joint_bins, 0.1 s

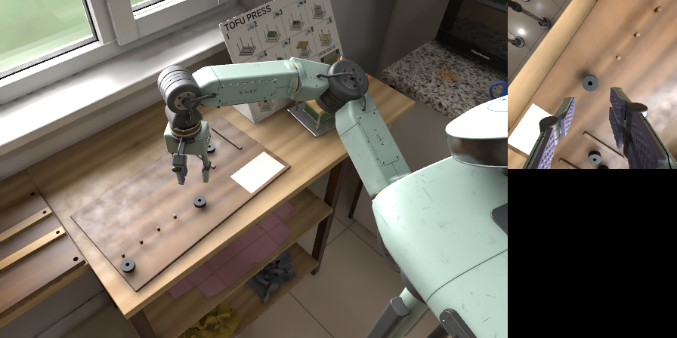R joints 5 115 -77 90 -64 102 -58, 579 352 123, 0 -1 -100, 52 86 -1, 43. Torso joints 586. Base. Camera -40 484 864, 59 -27 -76, -41 -91 1

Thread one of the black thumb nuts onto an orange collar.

116 127 124 123 125 127 124 90 128 128 128 128
